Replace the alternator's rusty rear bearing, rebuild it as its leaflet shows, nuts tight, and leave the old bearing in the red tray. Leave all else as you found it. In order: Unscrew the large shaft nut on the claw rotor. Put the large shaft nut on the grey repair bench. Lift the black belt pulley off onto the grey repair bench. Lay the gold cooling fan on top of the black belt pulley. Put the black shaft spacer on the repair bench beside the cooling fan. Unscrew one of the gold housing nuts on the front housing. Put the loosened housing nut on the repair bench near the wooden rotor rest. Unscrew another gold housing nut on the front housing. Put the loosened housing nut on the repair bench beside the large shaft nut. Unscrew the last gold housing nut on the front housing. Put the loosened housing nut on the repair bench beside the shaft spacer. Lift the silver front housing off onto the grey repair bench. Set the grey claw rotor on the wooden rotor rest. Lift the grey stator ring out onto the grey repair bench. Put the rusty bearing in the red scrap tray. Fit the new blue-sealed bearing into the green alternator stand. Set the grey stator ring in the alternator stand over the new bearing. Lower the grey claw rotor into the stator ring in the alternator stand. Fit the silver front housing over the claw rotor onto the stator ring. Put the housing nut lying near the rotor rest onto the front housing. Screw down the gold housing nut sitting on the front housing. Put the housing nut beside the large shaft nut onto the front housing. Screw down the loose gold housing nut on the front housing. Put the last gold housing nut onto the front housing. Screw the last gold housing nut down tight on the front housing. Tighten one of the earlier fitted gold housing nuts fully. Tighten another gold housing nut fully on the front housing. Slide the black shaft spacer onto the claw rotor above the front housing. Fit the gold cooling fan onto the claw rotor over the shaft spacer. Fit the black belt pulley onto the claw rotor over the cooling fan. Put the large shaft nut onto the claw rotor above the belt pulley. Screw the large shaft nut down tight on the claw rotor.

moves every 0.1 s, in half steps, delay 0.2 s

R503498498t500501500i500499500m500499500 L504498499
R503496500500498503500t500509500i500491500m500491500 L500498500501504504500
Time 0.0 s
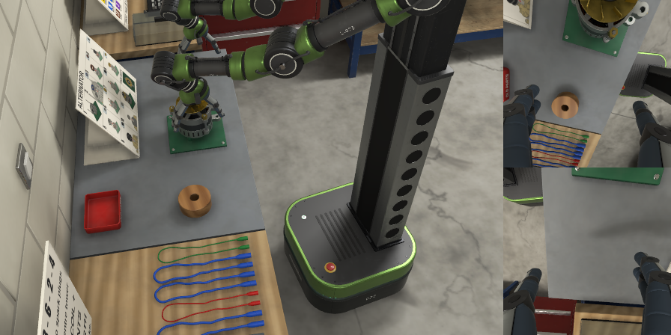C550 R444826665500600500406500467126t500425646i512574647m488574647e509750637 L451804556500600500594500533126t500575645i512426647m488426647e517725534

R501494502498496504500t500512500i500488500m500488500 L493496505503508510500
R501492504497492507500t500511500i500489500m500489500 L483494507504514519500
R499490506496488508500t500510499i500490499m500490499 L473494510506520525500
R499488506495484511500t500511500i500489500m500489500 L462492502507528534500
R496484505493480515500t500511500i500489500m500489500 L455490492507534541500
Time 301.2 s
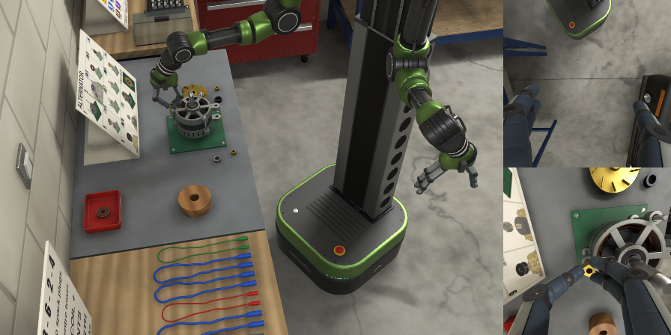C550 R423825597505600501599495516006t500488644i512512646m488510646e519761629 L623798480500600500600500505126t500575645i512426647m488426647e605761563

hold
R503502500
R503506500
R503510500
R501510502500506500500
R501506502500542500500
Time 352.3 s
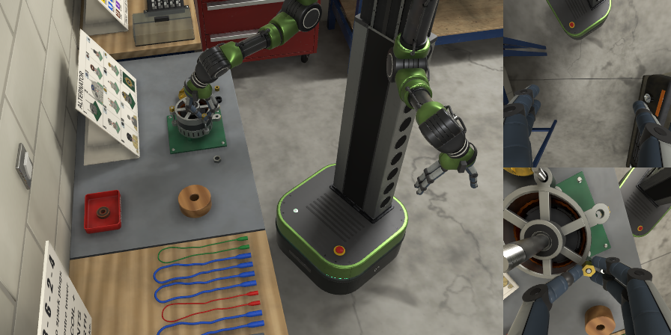C550 R451828586505600498592494462009t500486645i512515646m488510646e532762632 L623798480500600500600500505126t500575645i512426647m488426647e605761563

R505498504500642500500t500511495i500494498m500492497
R504498502502642499500t500513495i500493498m500491497
R506498501502620499500t500507497i500496499m500495498
R504498502502576499500t500501500i500499500m500499500
R503498500502514499500t500498500i500502500m500502500
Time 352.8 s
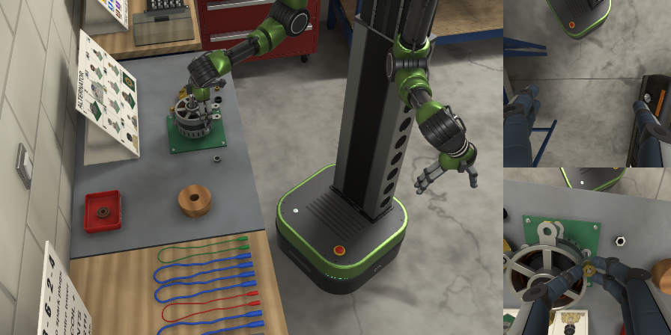C550 R452828587500600494514494401007t500488645i512514646m488510646e521761624 L623798480500600500600500505126t500575645i512426647m488426647e605761563

R502498499500446500500t500497500i500503500m500503500
R499498498500398500500t500496500i500504500m500504500
R499498498500370500500t500495500i500504500m500508500
R498498501500362500500t500495500i500502500
R498498501501358502500t500497500
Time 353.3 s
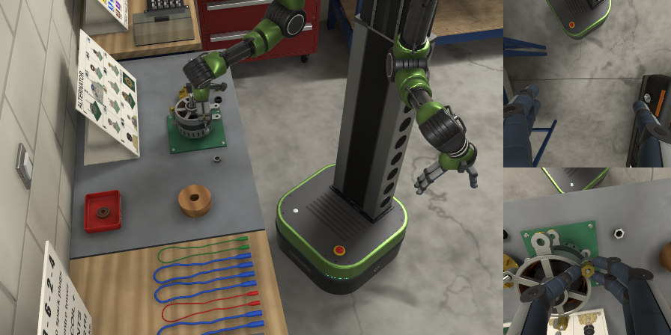C550 R452828586502600495529495404016t500483645i512518646m488514647e524761626 L623798480500600500600500505126t500575645i512426647m488426647e605761563

R498498501501358502500m500502500
R500498500500358503500
R500498500498362501500
R500498500498368501500
R499498498498382504500t500504500i500496500m500495500
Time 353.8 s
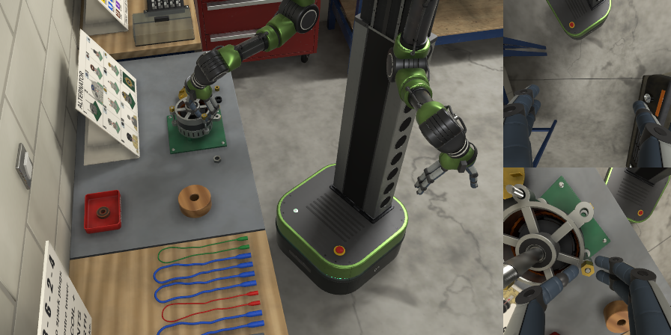C550 R452828586506600499597494477023t500479645i512519646m488520647e535762635 L623798480500600500600500505126t500575645i512426647m488426647e605761563

R497498500498420504500
Rt500504500i500496500m500495500
Rt500504501i500496501m500495500
R500500503500506500500t500504500i500501500m500495500
R501500504500542500500t500505500m500495500
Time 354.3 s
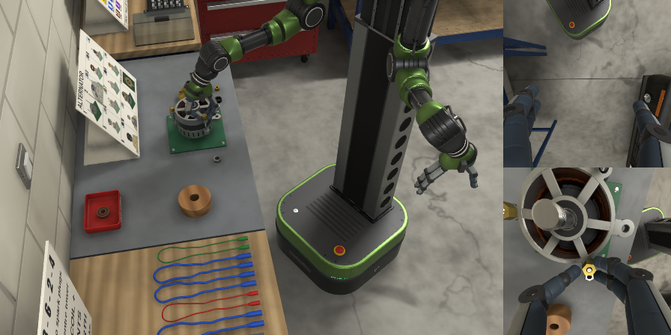C550 R451827585504600502592495539015t500483645i512516647m488515647e538762637 L623798480500600500600500505126t500575645i512426647m488426647e605761563

R501500504500582500500t500505500m500499500
R501500504500614500500t500502499i500497499m500497498
R501500504500630500500t500508496i500492498m500493497
R502500506501638502500t500513494i500489497m500490496
R502500506501642502500t500514494i500490497m500490496
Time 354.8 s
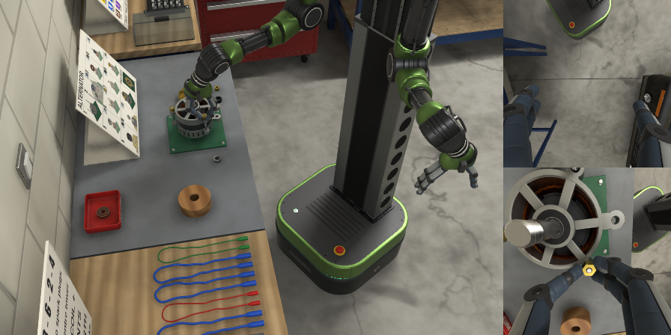C550 R451828586506600499600494494011t500486646i512516646m488512647e535762635 L623798480500600500600500505126t500575645i512426647m488426647e605761563

R503498505501642502500t500514494
R505498504501642502500
R505498504502642499500
R507498503502640499500t500511495i500492497m500492497
R506498501502604499500t500505498i500497499m500497499
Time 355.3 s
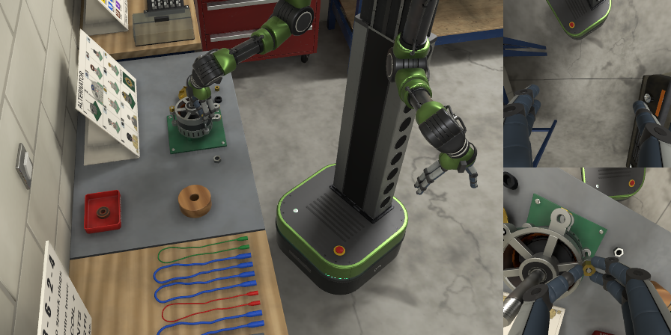C550 R451828586502600495545495411008t500487645i512514646m488510646e525761626 L623798480500600500600500505126t500575645i512426647m488426647e605761563

R504498502502558499500t500499500i500501500m500501500
R503498500t500498500i500502500m500502500
Rt500497500i500503500m500503500
Rt500496500i500504500m500504500
Rt500495500i500504500m500507500
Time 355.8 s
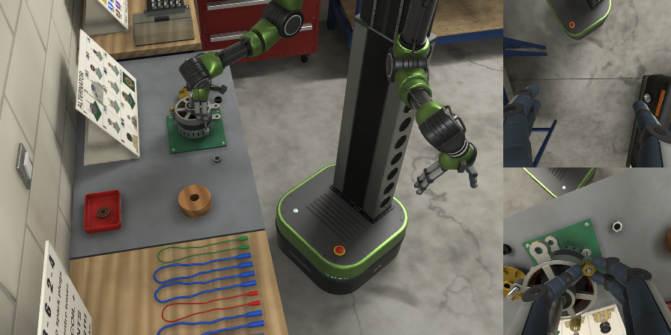C550 R452828587499600495491495401012t500485645i512516646m488512646e519760623 L623798480500600500600500505126t500575645i512426647m488426647e605761563

Ri500502500
hold
R501500502500482500500
R500500500500440500500
R500498500500398500500
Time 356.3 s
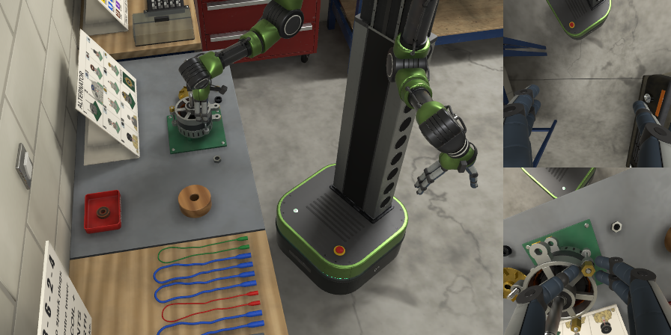C550 R452828586499600495491495401022t500480645i512519646m488519646e519760623 L623798480500600500600500505126t500575645i512426647m488426647e605761563

R500498500500372500500
R498498501500362500500
R498500501498360501500
R498500501500358503500
R498500501500358503500
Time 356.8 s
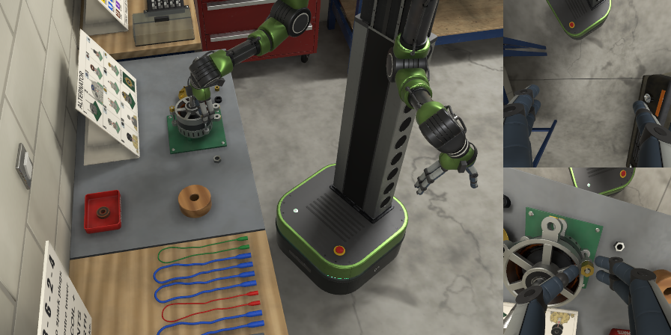C550 R452828586504600496563494423022t500480645i512519646m488520646e529762629 L623798480500600500600500505126t500575645i512426647m488426647e605761563

R500500500500362503500
R499498498498368501500
R499498498498380501500t500503500i500497500m500496500
R497498500498416504500t500504500i500496500m500495500
R497498500498454504500t500504500i500496500
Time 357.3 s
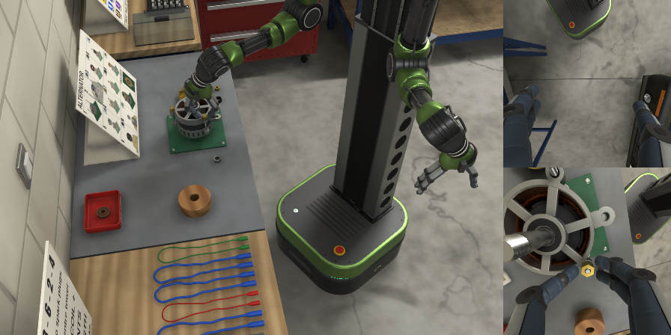C550 R452828586506600501599494513022t500480645i512519646m488519646e537762636 L623798480500600500600500505126t500575645i512426647m488426647e605761563

Rt500504500i500496500m500495500
R501500502500498500500t500504500i500496500m500495500
Rt500504500i500501500m500495500
R501500502500508500500t500502501i500501500m500500499
R501500504500540500500t500504498i500495498m500496498
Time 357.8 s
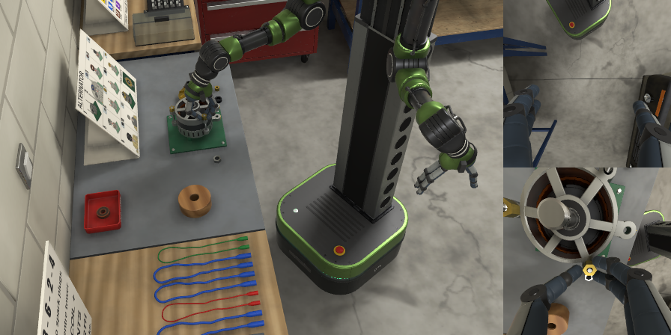C550 R451828585504600502592495540011t500486645i512515647m488513647e538762637 L623798480500600500600500505126t500575645i512426647m488426647e605761563

R501500504500578500500t500507496i500492497m500494497
R502500506500610500500t500506497i500494498m500494498
R502498506500628500500t500507497
R502498506501638502500t500509496i500495498m500495498
R502498506501642502500t500510496i500494498m500494498
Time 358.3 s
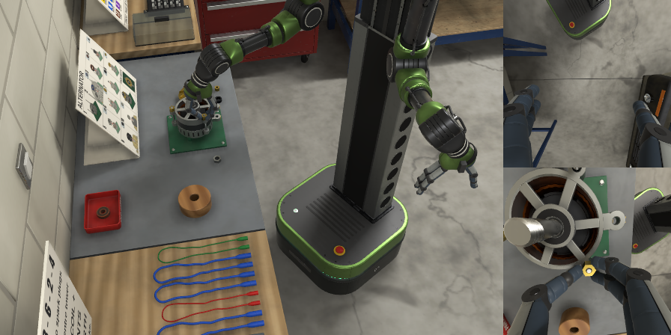C550 R451828586506600500600494496009t500486645i512514646m488511646e535762635 L623798480500600500600500505126t500575645i512426647m488426647e605761563

R503498505501644502500t500512495i500493497m500493497
R503498505501642502500t500513495i500491497m500492497
R505498504500642500500
R507498503502640499500t500511495i500492497
R506498501502608499500t500505498i500496499m500497499
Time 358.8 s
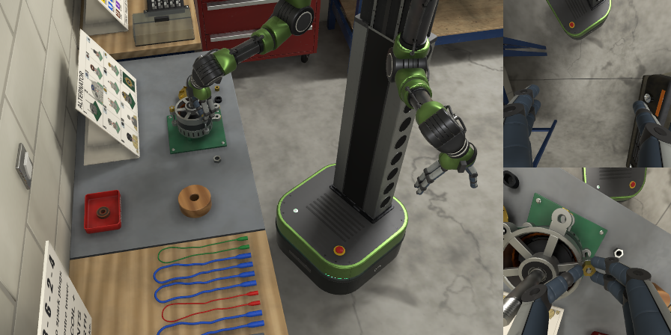C550 R451828586502600495547495412008t500487644i512514646m488511646e525761627 L623798480500600500600500505126t500575645i512426647m488426647e605761563

Rt500499500i500501500m500501500
R503498500502492499500t500498500i500502500m500502500
R502498499500430500500t500497500i500503500m500503500
R500498500500386500500t500497500i500504500m500504500
R497498500500366500500t500497500i500502500
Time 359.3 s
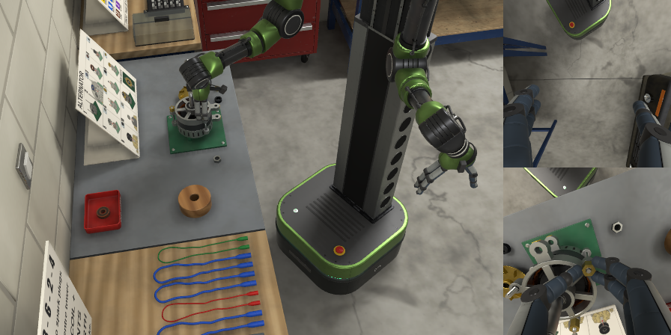C550 R452828586500600495500495400012t500485645i512515646m488513646e521761624 L623798480500600500600500505126t500575645i512426647m488426647e605761563

R497498500500360500500
R497498500500358500500t500498500m500503500
R500498500500358503500
R500500500500358503500
R501500502500364503500i500501500
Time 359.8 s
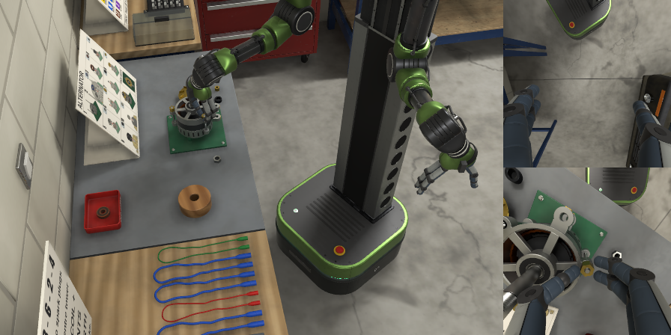C550 R452828586505600497583494444019t500481645i512518646m488517646e532762632 L623798480500600500600500505126t500575645i512426647m488426647e605761563

R500498500500370503500
R497498500498392504500t500503501i500496501m500497501
R497498500498432504500i500496501
Ri500496500m500496500
Rt500505500i500494500m500495500
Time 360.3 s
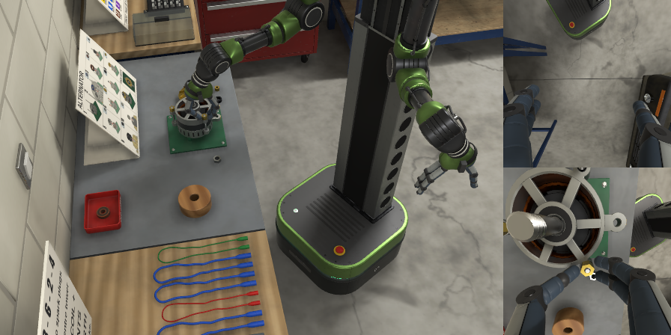C550 R452828585505600502594495533018t500482645i512517647m488517647e538762637 L623798480500600500600500505126t500575645i512426647m488426647e605761563

R500500503499516498500t500505500i500499500m500495500
R501500504499556498500t500505500m500495500
R501500504500592500500t500503499i500495498m500497499
R502500506500620500500t500507496i500491497m500494497
R502500506500634500500t500512494i500488496m500491496
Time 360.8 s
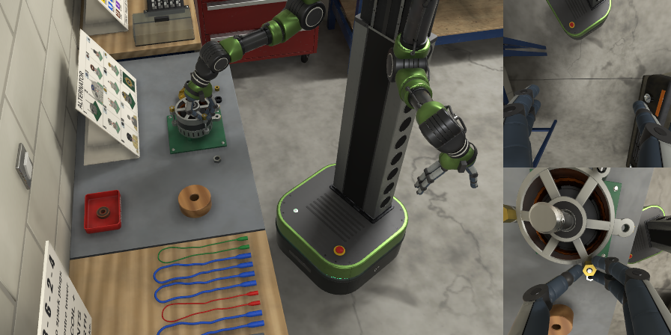C550 R451828585505600501597495523011t500486646i512515647m488513647e537762636 L623798480500600500600500505126t500575645i512426647m488426647e605761563

R502500506501640502500t500514493i500489495m500491496
R503500508503642500500t500514494i500490496m500493497
R505498507503644500500m500496498
R506498505502644499500i500489496
R507498503502642499500m500495498
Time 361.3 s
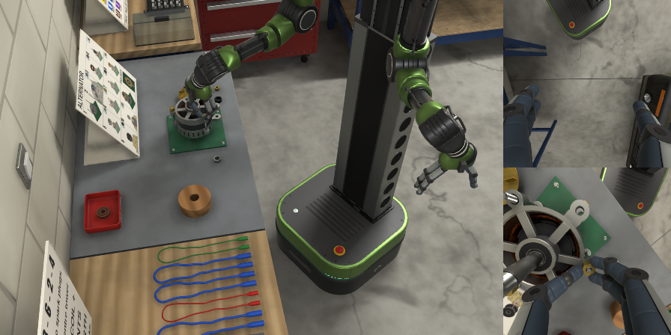C550 R451828586504600496574494433006t500487644i512513646m488509645e528762629 L623798480500600500600500505126t500575645i512426647m488426647e605761563

R506498501502630499500t500509497i500493498m500496499
R504498502502590499500t500502499i500498499m500499499
Rt500499500i500501500m500501500
R503498500t500498500i500503500m500502500
Rt500497500i500504500m500503500
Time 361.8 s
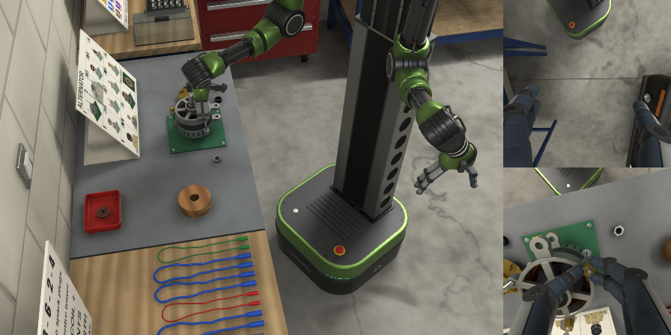C550 R452828587499600495494495400007t500487645i512512646m488511646e520760623 L623798480500600500600500505126t500575645i512426647m488426647e605761563

Rt500496500i500505500m500505500
Rt500494500i500506500m500507500
Rt500496501i500504500m500507501
Ri500502500
R500498500500472500500m500502501
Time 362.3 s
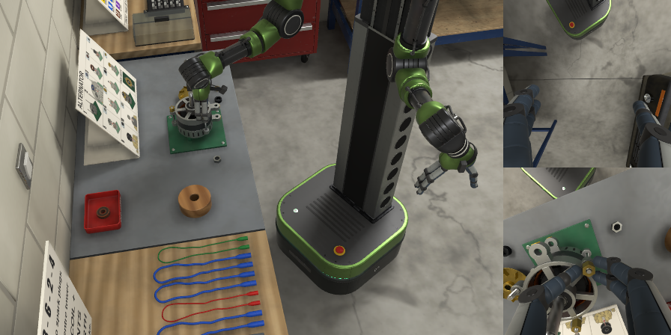C550 R452828587500600495491495401019t500481645i512518646m488517646e519760623 L623798480500600500600500505126t500575645i512426647m488426647e605761563

R499500498500426500500t500499500
R497500500500388500500t500499500
R498500501498366501500m500499500
R498500501500360503500t500498501
R498500501500358503500
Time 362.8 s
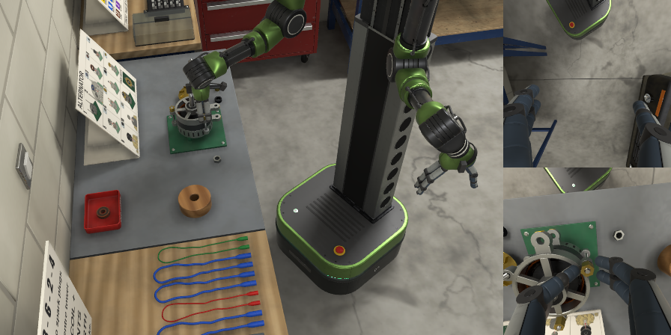C550 R452828586502600495533495406022t500480645i512519647m488520647e525761626 L623798480500600500600500505126t500575645i512426647m488426647e605761563

R497500500500358503500
R499500498498358501500
R499500498498362501500
R499500498497368502500
R498502497498388504500t500506500i500495500m500495500
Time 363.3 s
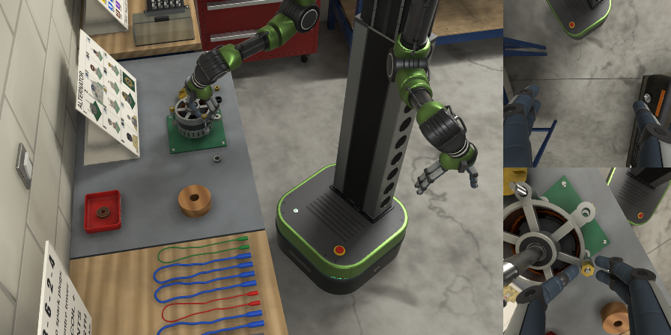C550 R452828586506600500598494481024t500478646i512519647m488519647e535762635 L623798480500600500600500505126t500575645i512426647m488426647e605761563

R499500498498428504500
R499500498t500506500i500495500m500495500
Rt500506500i500495500m500495500
Rt500506500i500499500m500495500
Rt500506500m500494500
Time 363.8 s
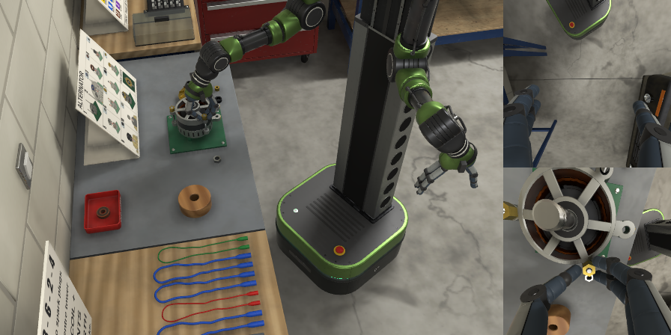C550 R451828585504600502592495540013t500485646i512515647m488515647e538762637 L623798480500600500600500505126t500575645i512426647m488426647e605761563

R501500502500516500500t500500499i500500499m500494499
R502500503500552500500t500500499m500493499
R501500504500590500500m500492499
R499500506500618500500t500505499i500498500m500497499
R499500508500632500500t500510496i500494498m500497498
